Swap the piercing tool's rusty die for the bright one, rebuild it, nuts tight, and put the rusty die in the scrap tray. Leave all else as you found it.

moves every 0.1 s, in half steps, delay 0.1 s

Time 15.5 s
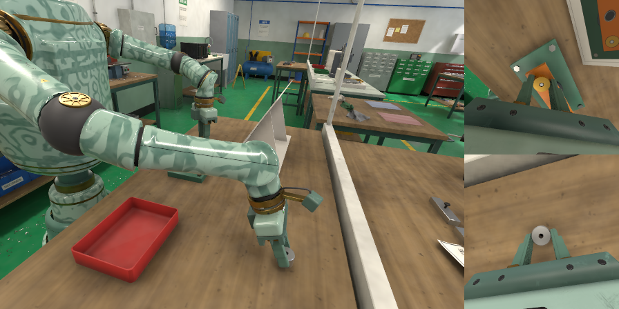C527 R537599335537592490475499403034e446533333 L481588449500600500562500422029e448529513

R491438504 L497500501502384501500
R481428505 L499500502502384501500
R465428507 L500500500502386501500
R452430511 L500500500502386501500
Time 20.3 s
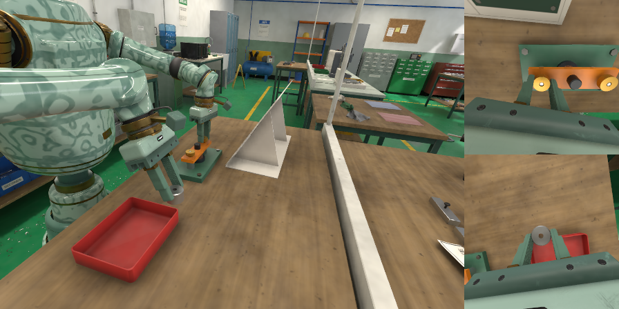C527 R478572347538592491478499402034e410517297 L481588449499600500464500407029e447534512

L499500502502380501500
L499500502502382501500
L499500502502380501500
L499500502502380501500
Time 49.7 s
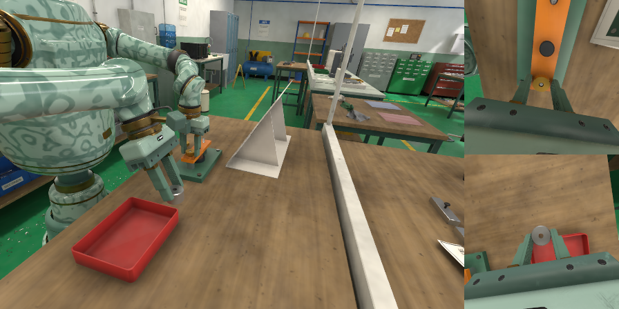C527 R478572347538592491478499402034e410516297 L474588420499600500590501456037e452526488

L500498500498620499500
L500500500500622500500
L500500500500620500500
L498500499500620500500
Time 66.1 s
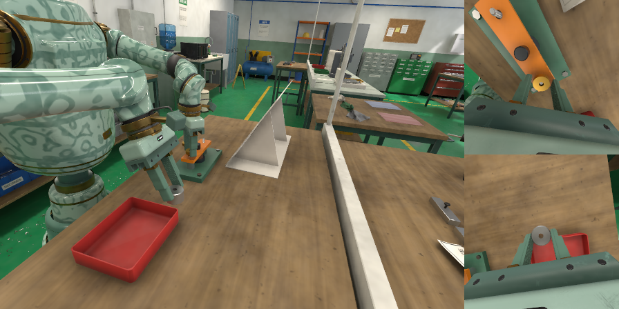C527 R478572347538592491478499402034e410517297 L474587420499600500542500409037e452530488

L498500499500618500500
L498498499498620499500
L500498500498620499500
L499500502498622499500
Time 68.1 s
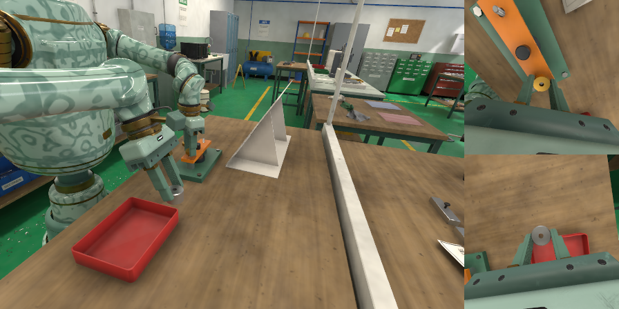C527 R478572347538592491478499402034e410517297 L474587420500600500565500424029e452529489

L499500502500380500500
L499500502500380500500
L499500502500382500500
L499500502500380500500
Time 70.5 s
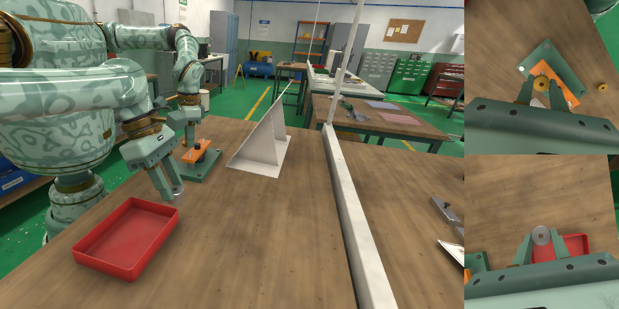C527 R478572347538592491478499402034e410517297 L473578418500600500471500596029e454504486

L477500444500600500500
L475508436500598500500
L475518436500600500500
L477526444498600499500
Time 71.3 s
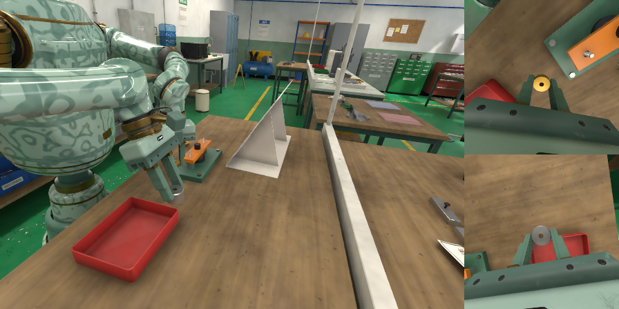C527 R478572347538592491478499402034e410517297 L466589397499600501593501536029e450522467

L495564490498582499500
L497556493498566499500
L499542497499542497500
L498528499499522497500
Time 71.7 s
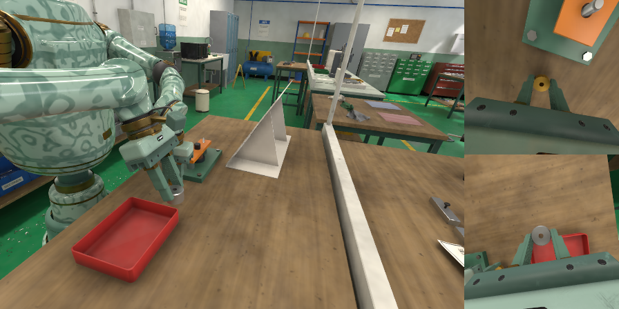C527 R478572347538592491478499402034e410517297 L465602395499600500598501481029e445533464

L497516501
L499508502500502500500
hold
hold
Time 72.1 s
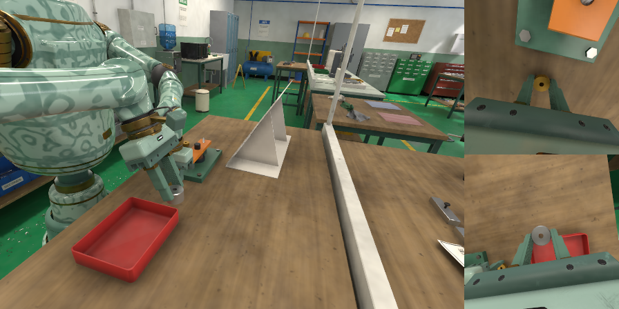C527 R478572347538592491478499402034e410517297 L465604395500600500597500475029e444536463

L500498500
hold
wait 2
L499500502500500500518
hold
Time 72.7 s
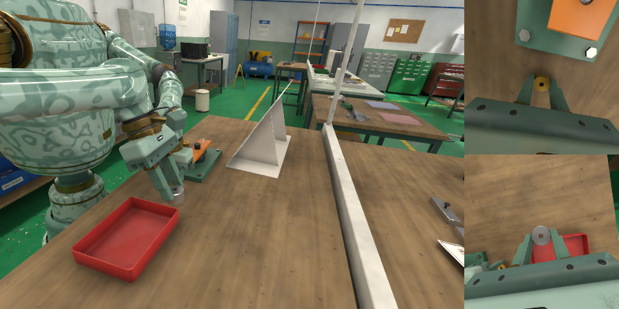C527 R478572347538592491478499402034e410517297 L465604395500600500597500475029e444536463

hold
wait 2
L499492502
L499484502
L501466505500500500503
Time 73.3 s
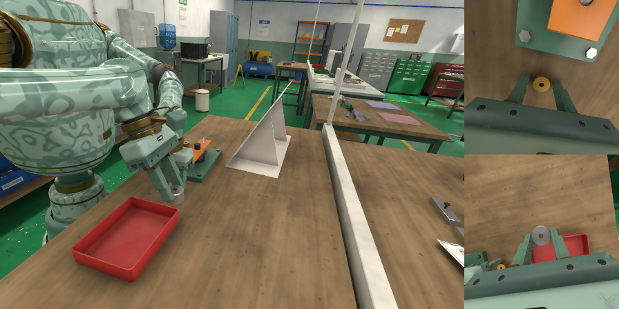C527 R478572347538592491478499402034e410517297 L465604395500600500597500475047e444536463

L502448513503500499509
L506430525507500500500
L512418538511500497506
L518422552512500496500
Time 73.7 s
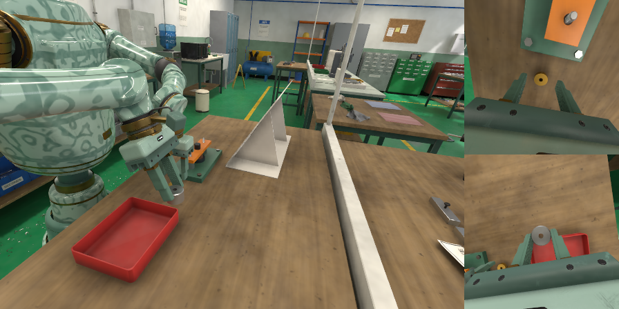C527 R478572347538592491478499402034e410517297 L466594398500600503597500475056e448530466

L523436567514500497500
L529460585515500498500
L531482596515498498500
L532502598515498498500
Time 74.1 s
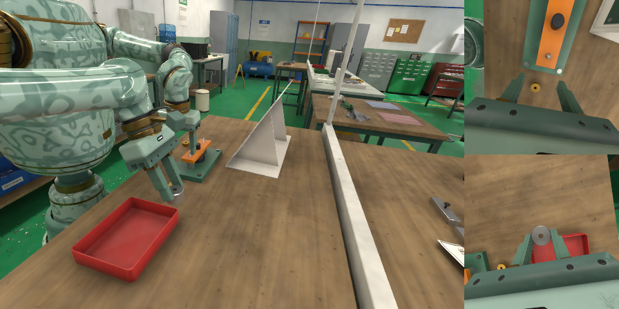C527 R478572347538592491478499402034e410517297 L470580412504599512597499475062e452519476

L532516591513500498500
L526528574511500497500
L516538551510500499500
L507538527
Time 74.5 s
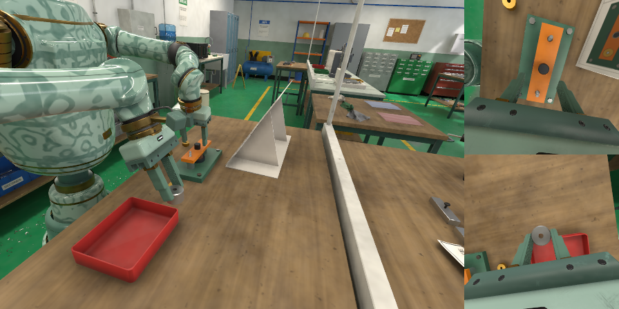C527 R478572347538592491478499402034e410517297 L476583431505598521597500475062e454519488

L503534514503500499500
L500524504
L500514500
L498506499
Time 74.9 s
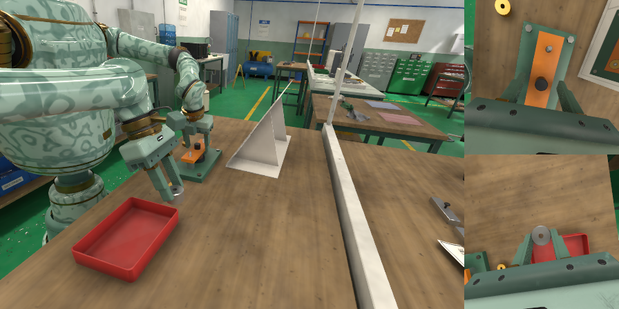C527 R478572347538592491478499402034e410517297 L478590435505597523597501475062e453523489

hold
hold
L497498501500500500488
L496500500500500500460
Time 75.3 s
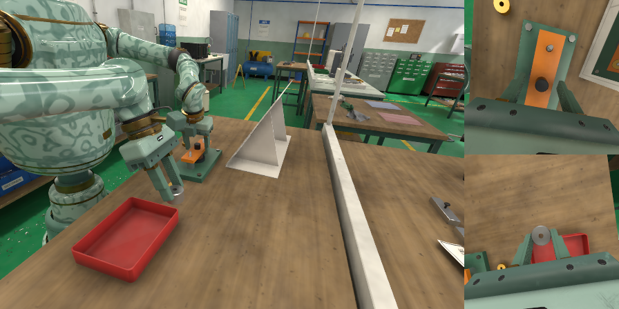C527 R478572347538592491478499402034e410517297 L477591435505597523597500475062e453524489

L497500501500500500460
L497500501500500500490
L497500501500500500490
L497500501500500500490
L497496501
L497490501
L497480501
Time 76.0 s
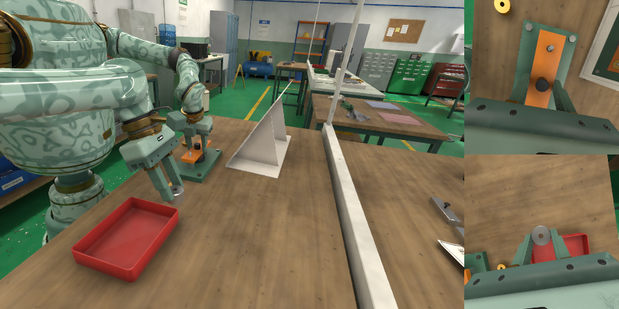C527 R478572347537592491478499402034e410517297 L477591435506597523597500475044e453524489

L497468501
L496458500
L496448500
L482452503
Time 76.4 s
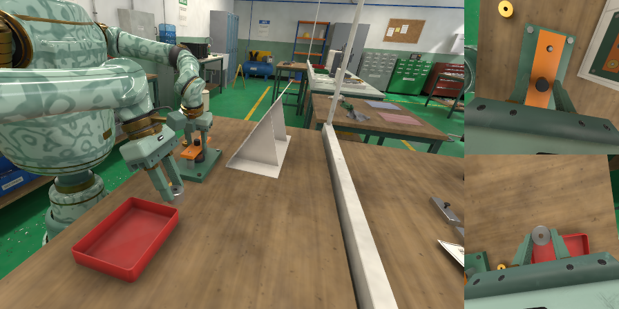C527 R478572347538592491478499402034e410517297 L477586435505597523597500475044e454520490

L464464506
L442480512
L424494515
L415512517
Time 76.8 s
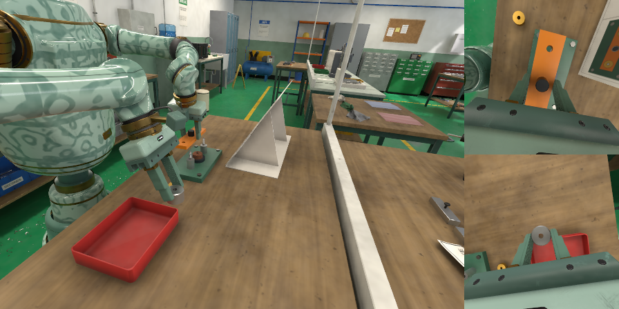C527 R478572347538592491478499402034e410517297 L470579436506597523597500475044e454514493

L418528516e498522515
L432546513e496538507
L450560510e496544500
L466562506e494546499
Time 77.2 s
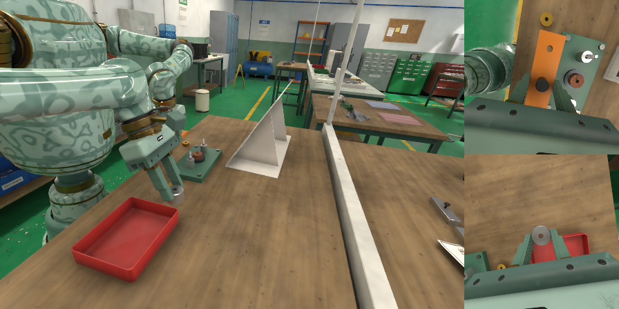C527 R478572347538592491478499402034e410516297 L454586438506597523597500475044e454518496

L480554502e492544498
L490542501e492534498
L495532501e494524499
L497524501e496518500
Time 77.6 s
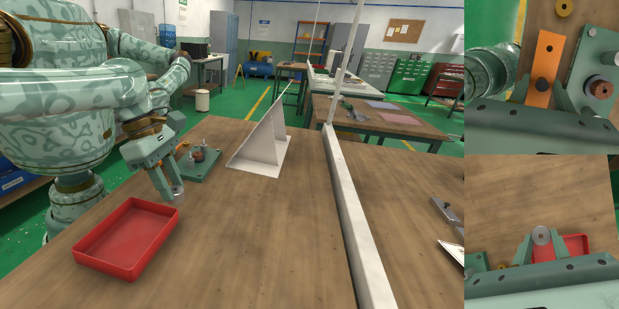C527 R478572347538592491478499402034e410517297 L449599439505597523597500475044e452527496

L499518502e497514498
L500510500e498510499
L498504499e498504499
Le500500500
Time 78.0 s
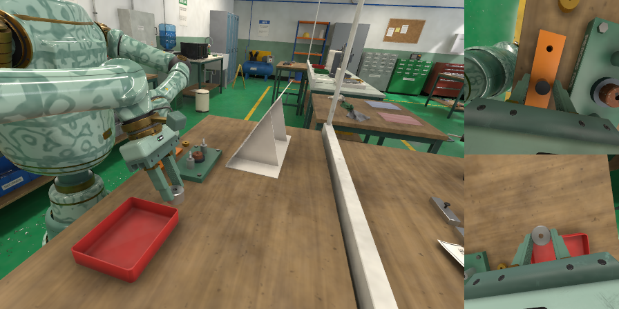C527 R478572347537592491478499402034e410517297 L449604439505597523597501475044e451531496

hold
hold
hold
L498494499
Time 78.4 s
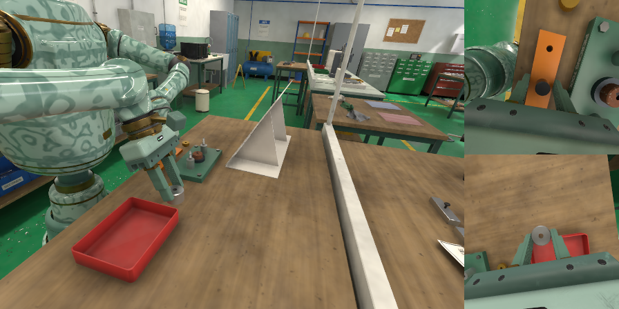C527 R478572347537592491478499402034e410517297 L449604439506597523597500475044e451531496

hold
hold
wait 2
L499500502500500500518
hold
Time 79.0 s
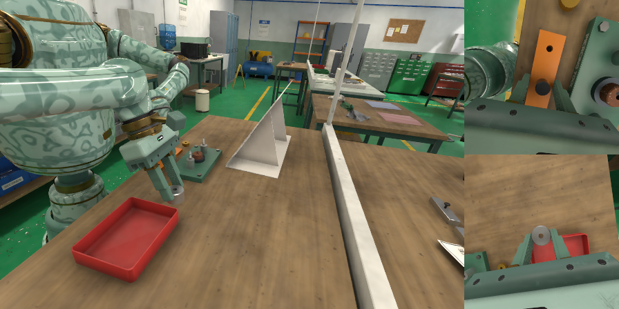C527 R478572347538592491478499402034e410517297 L449604439506597523597500475044e451531496

hold
hold
L500496500
L499490502
L500474500500506500500
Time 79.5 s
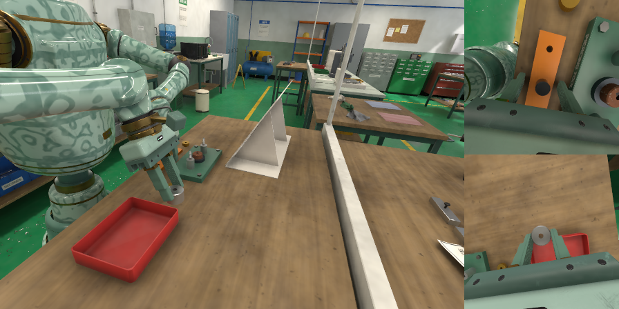C527 R478572347538592491478499402034e410517297 L449604439505597523597501475062e451531496

L503452499497516501500
L511434497497534501500
L521422496495558501500
L537424492493582500496e500482535
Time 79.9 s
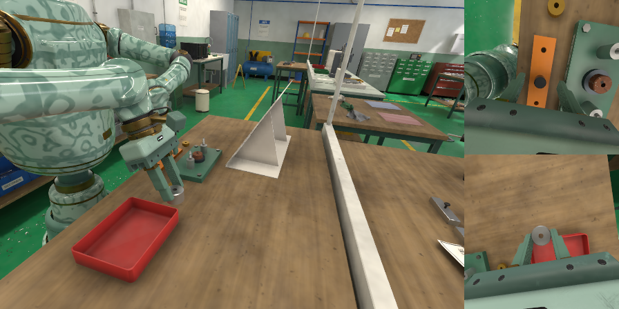C527 R478572347538592491478499402034e410517297 L450595439508597521593500463062e453525498

L558440488495596497500e494510538
L575464487498602492497
L588488485500606488500
L581514486502602485500
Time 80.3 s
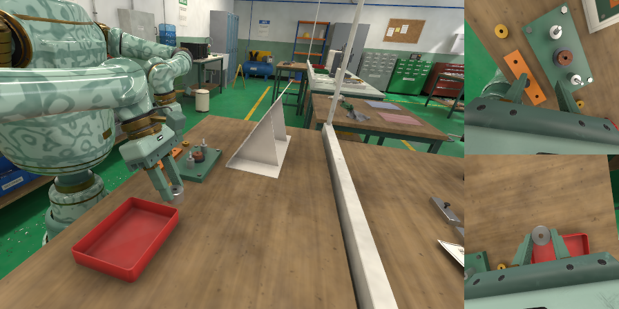C527 R478572347538592491478499402034e410517297 L462581437520598507549496413055e451525505

L564532490506590483500
L544542493506568483500
L525544497504544486500
L511542497501524491500
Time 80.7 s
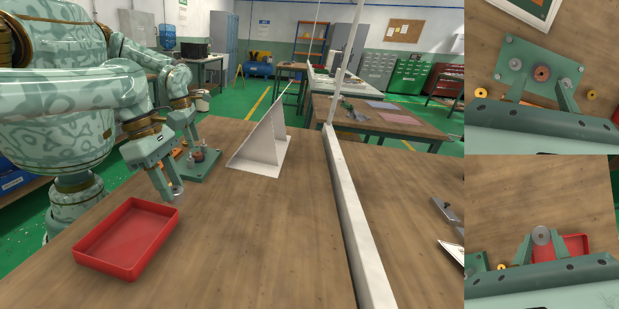C527 R478572347538592491478499402034e410517297 L476587435530595494485499401055e447537509

L503538499
L499530502
L497520501
L500510500
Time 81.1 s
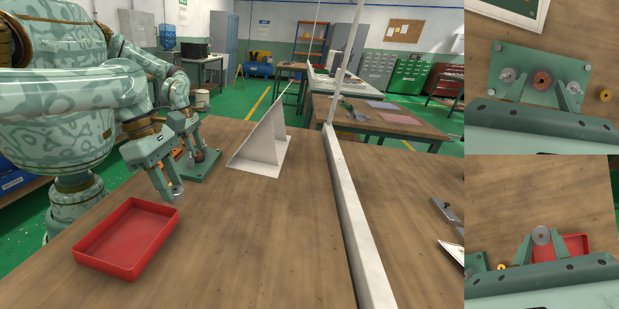C527 R478572347538592491478499402034e410517297 L477595435533594492474500403055e444543510

hold
hold
hold
L497498501500500500489
L497498501500500500460
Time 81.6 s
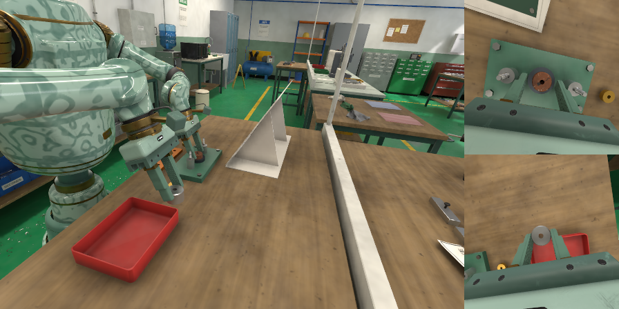C527 R478572347538592491478499402034e410517297 L477596434533594491475500403055e444544510

L497498501500500500460
L497498501500500500490
L499498502500500500490
L500498500500500500490
L500494500
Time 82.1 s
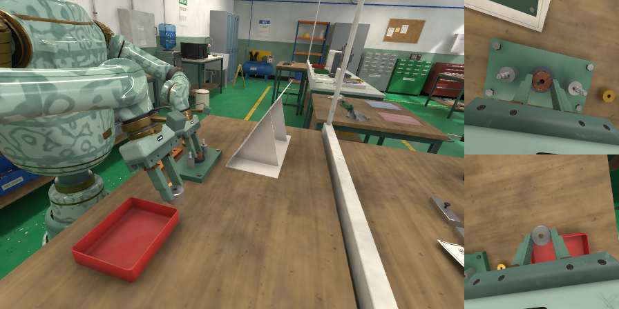C527 R478572347538592491478499402034e410517297 L477596435533594491475500403035e444544510

R499498502 L498488499
R499498513500498500500 L497476501500498500500
R499498529500492500500 L499462502500496500500
R499498553501486503500 L499442502500494500500
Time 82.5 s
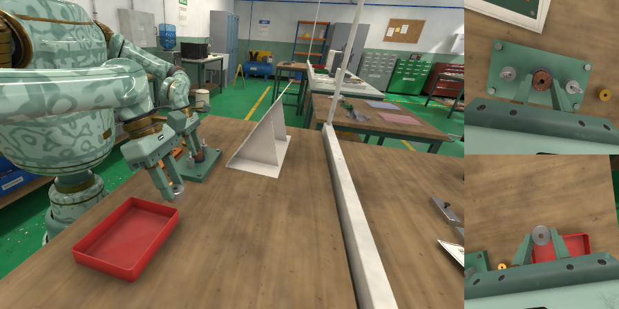C527 R478572349538592491479499402034e411517298 L477593435533594492475500403035e444542510

R501500575501480503500 L500430504502490501500
R502502594501474503500 L499430518501486503500
R501502610501470503500 L497434536499484502500e509458524
R500502617501468503500 L496448561500484500500
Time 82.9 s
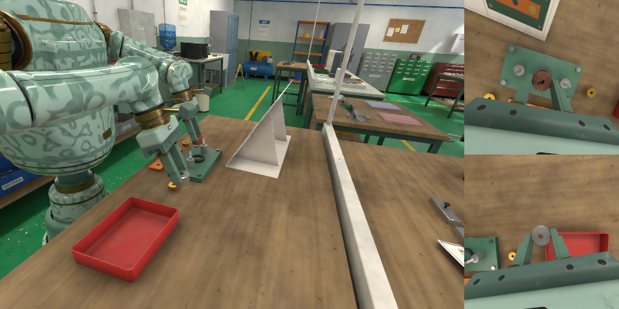C527 R478573366536593498495499400034e420520303 L477579437533594494484500401035e448534510

R500502617501468503500 L495462583502484501500
R501500615502468501500 L494476599502482501500
R501500615501468498500 L494486608502482501500
R502500613501470498500 L493494610502484501500
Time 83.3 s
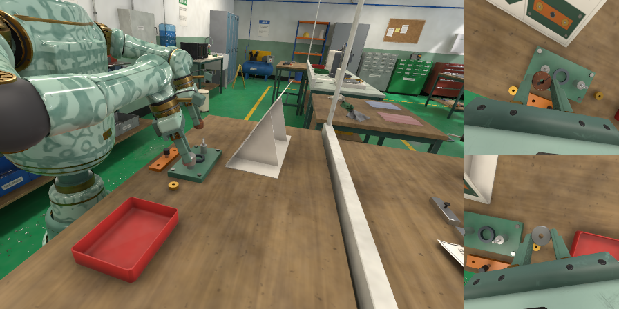C527 R478574391534594506519499402034e436524316 L476572455533594499496500400035e445527524

R501502615503468499500 L493498613500484500500
R500506612503470499500 L494502611500482500500
R501510610502470497500 L493502613502482501500
R501518603502470497500 L493500613502482501500
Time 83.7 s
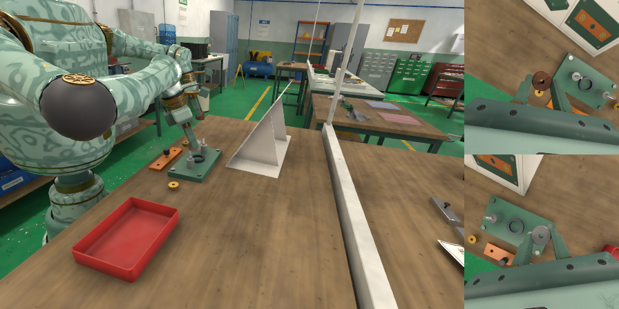C527 R478575416533593515541500409034e449526333 L474572479533594503508500400035e433525543

R499530588502472497500 L493500610500484500500
R499544564502476497500e511518544 L493500610501484498500
R500550542502482497500e507508527 L492500607501484498500
R500548519503490499500e500512512 L494498596501484498500
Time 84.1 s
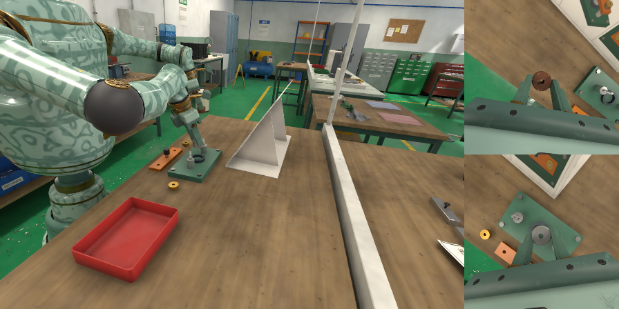C527 R478583433531593521558499418034e454530348 L472572503532594507520500402035e416522557

R499540506503496499500 L496500581501486498500
R499526497501498498500 L498498557501492498500
R499514497 L497498536500496500500
R499506497 L497498517500496500500
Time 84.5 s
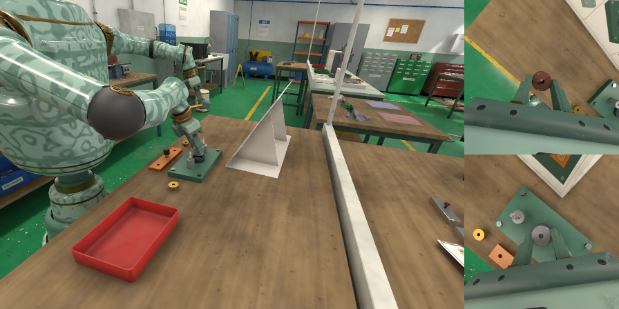C527 R477590435531592523561499421034e453533350 L471572518533594510528500404035e403519564

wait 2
L498498499
hold
R497498501
R495500501
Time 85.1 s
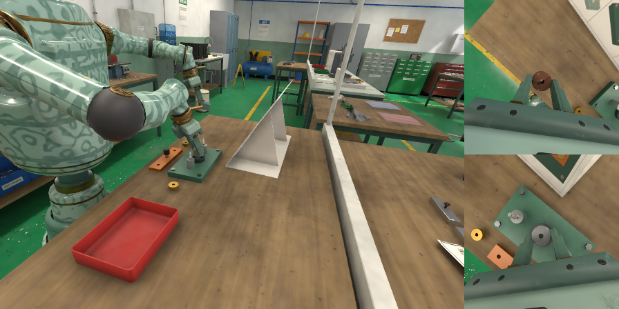C527 R477591435531592523561499421034e453534350 L471573520532594510530500404035e401519564

R493504500
R496508500
R497508501
R500508500
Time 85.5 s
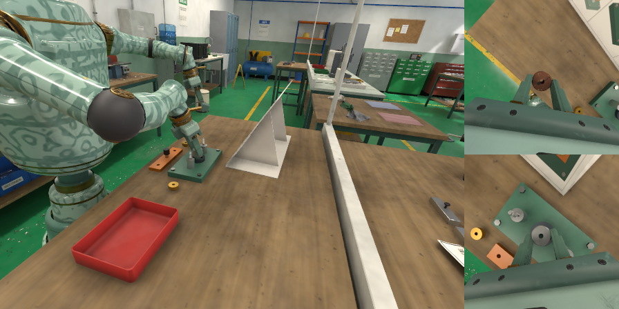C527 R477592435531592523561499421034e453534350 L471573520532594510530500404035e401519564

R500508500
R498508499
R498510499
R500510500
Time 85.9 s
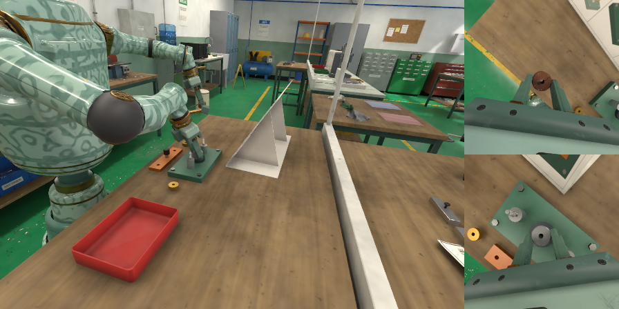C527 R477594435531592523561499421034e453536350 L471573520532594510530500404035e401519564

R500510500
R498508499
hold
R500498500
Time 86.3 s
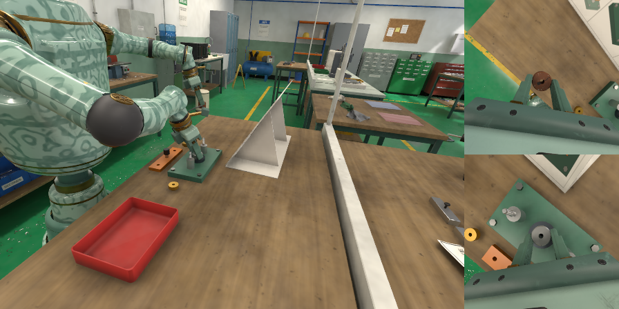C527 R477596435531592524561500421034e452537350 L471572520533594510530500404035e401519564

hold
hold
hold
hold
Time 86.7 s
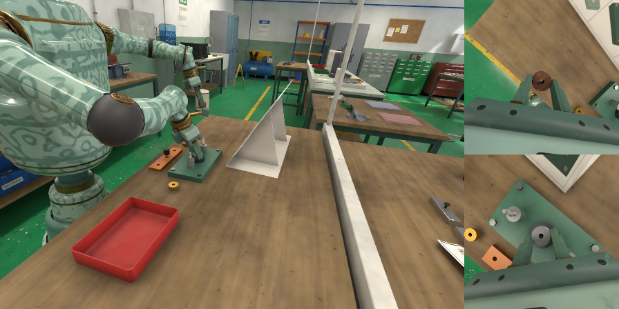C527 R477596435531592523561499421034e452537350 L471573520532594510530500404035e401519564

hold
R498500499500500500516
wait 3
R500498500
R500488500
